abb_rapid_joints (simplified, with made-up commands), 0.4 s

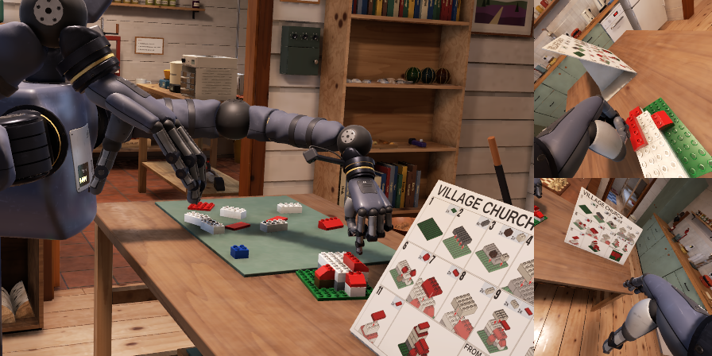R joints 101 105 -56 112 -81 95 -170, 331 -500 1109, 0 0 -100, 100 0 0, 96, tips 15 -12 123, 21 106 124, 4 106 125, -13 107 122, -28 104 102. L joints 90 24 -94 59 118 -59 -46, 658 71 888, 0 0 -100, -27 96 0, 0, tips 27 -49 84, 16 -54 126, 6 -44 80, -10 -40 72, -23 -39 66. Torso joints 596. Base. Camera 485 -1348 1295, -1 98 -19, 100 2 5
T_ROB_R: MoveAbsJ [100.9,105.1,-56.3,112.4,-80.7,95.2,-170.3], v10, fine, tool0;
T_ROB_R: g_MoveTo 96.0;
T_ROB_R: Set_thumb [15.0,-12.1,123.1];
T_ROB_R: Set_index [21.1,105.7,124.2];
T_ROB_R: Set_middle [4.0,106.3,125.3];
T_ROB_R: Set_ring [-12.5,106.7,121.6];
T_ROB_R: Set_little [-28.1,104.4,102.2];
T_ROB_L: MoveAbsJ [90.5,23.8,-93.7,59.5,118.1,-59.3,-46.4], v10, fine, tool0;
T_ROB_L: g_MoveTo 0.0;
T_ROB_L: Set_thumb [26.7,-48.7,83.5];
T_ROB_L: Set_index [16.5,-54.2,126.4];
T_ROB_L: Set_middle [5.7,-43.6,80.2];
T_ROB_L: Set_ring [-10.2,-40.1,71.9];
T_ROB_L: Set_little [-22.6,-39.1,65.8];
Set_torso [595.8];
Set_base [0.0,0.0,0.0];

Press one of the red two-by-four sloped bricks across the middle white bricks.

T_ROB_L: MoveAbsJ [90.0,23.7,-93.6,59.3,117.9,-59.1,-46.7], v20, fine, tool0;
T_ROB_L: g_MoveTo 0.5;
T_ROB_L: Set_thumb [22.2,-45.2,81.1];
T_ROB_L: Set_index [16.6,-48.8,125.0];
T_ROB_L: Set_middle [5.8,-43.1,74.9];
T_ROB_L: Set_ring [-10.2,-40.1,67.1];
T_ROB_L: Set_little [-22.3,-39.1,60.2];
Set_base [-0.1,0.0,0.0];
